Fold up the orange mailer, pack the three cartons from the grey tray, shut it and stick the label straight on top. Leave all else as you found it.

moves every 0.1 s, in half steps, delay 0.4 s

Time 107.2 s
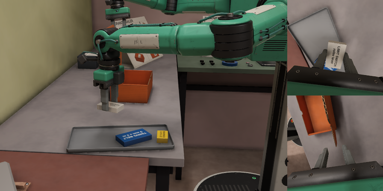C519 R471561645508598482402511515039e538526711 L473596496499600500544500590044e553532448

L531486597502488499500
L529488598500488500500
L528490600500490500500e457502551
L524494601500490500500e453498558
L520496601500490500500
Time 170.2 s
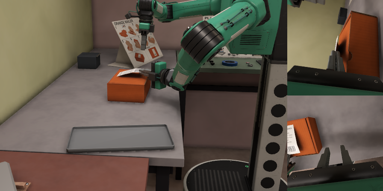C519 R497578650493600501512500599030e533540736 L496593598428503569502600498000e542540483

R466520405499500498500
R478522402499500498500
R487526403498500496500e485504404
R494530408498500495500
R499534435498500496500
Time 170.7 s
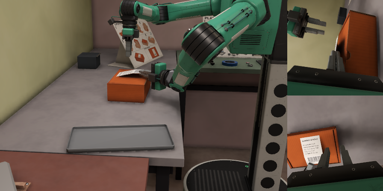C519 R480582628496600501512500599030e523540712 L496594598428503569502600497000e542541483

R503536462499500498500
R504534485
R503530497
R503530501
R503528501
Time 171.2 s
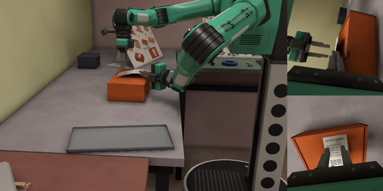C519 R476591606500600501512499599030e519542689 L496594597428503569502600498000e542541483

R503522501 L503498501
R503516501
R503516501
hold
hold
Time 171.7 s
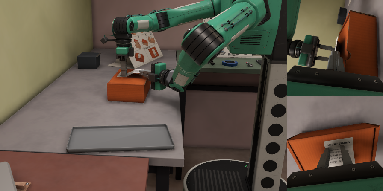C519 R476599605500600501512499599030e520547686 L496594598428503569502600497000e542541483

L503498503503502501514
hold
hold
L501498502
R503516501 L505498498
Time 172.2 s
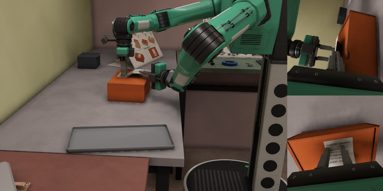C519 R476599605499600501512499599030e520547685 L496594598428503569502600498000e542541483

L513498490
L522498477
L532498468
L540492462500500500506
L546482460
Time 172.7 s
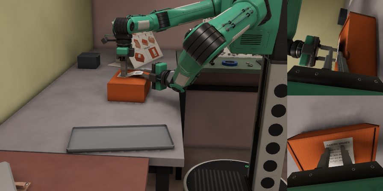C519 R476599605499600501512499599030e520547685 L496594598428502570502600499014e543542483

R503506501 L544470461498500501514
R507488501 L534464469
R522476499 L520468482500500500500e548486476
R541472499 L511482495
R548484498 L507494501
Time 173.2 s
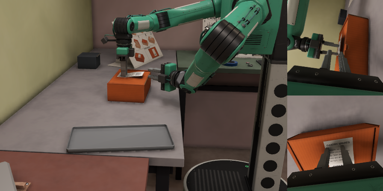C519 R476599605499600502512499599030e520547685 L505592589428503569502600498020e554539475

R535500500
R520512500e501504502
R511518500
R506518499
R504514500
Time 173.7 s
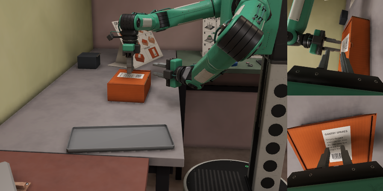C519 R484595604499600500512500599030e521547688 L510586584428503569502600498030e564535469

R509500500
R518480501
R532472499
R545480497
R543500498
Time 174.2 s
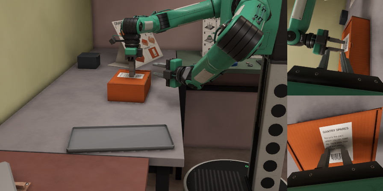C519 R486599603500600501512500599030e521549689 L510586584428503569502600498030e564535469

R528516498
R513522499
R504520500
R503512501
hold
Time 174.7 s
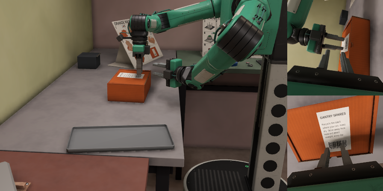C519 R495596602500600500512500599030e521549691 L510586584428503569502600498030e564535469

hold
hold
R503484503 L503494497500500500507
R502460505499500498504e495478502 L505490491500500500519
R505434511498500501500e492466510 L509486485
R507420521499500503514e491460519 L509484481500500500512
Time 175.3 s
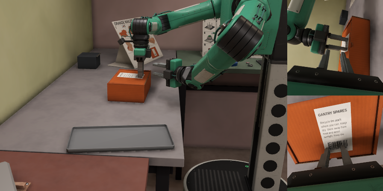C519 R495600602499600501512499599030e522551690 L510587584428503569502600498030e564535469

R514426540 L509482481
R517436558500500504516 L507482481500500500512
R522452573501500506500e505474570 L507484481
R524462579501500506518e507454578 L509482481500500500511
R526474583502500505500e513458582 L509482481
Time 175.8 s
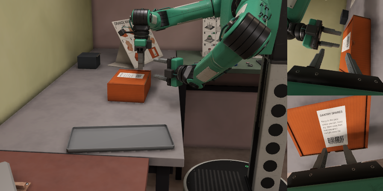C519 R496590603499600500512500599044e520545693 L511585581428503569502600498059e569533467

R526480583502500505508e519478577 L508482479499500503506
R522490569502500504500e521494565 L506486484
R516496550500500504500 L504490489500500500500
R508498527 L502494495
hold
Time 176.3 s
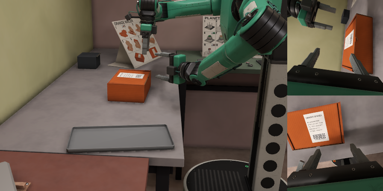C519 R501575623494600501512500599082e522535712 L513580575428503569503600498084e579528464

L503498501
hold
hold
hold
R502500504 L503498503
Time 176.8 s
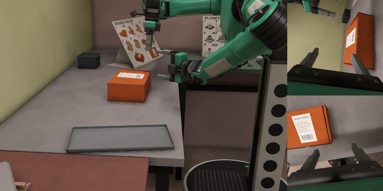C519 R505574634491600501512500599090e526535723 L513578572428503569502600498090e584526462

R502500505 L503498503
hold
hold
hold
hold
hold
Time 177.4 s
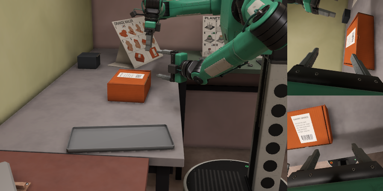C519 R505574634491600501512500599090e526535723 L514578572428503569502600498090e584526462

hold
hold
hold
hold
hold
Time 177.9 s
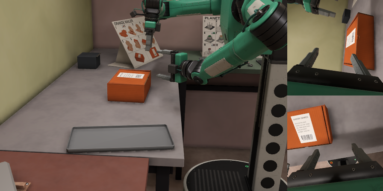C519 R505574634491600501512500599090e526535723 L514578572428503569502600498090e584526462

hold
hold
hold
hold
hold
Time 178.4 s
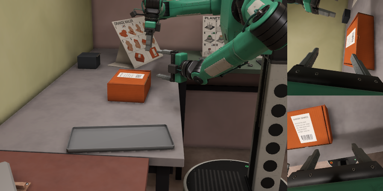C519 R505574634491600501512500599090e526535723 L514578572428503569502600498090e584526462

done
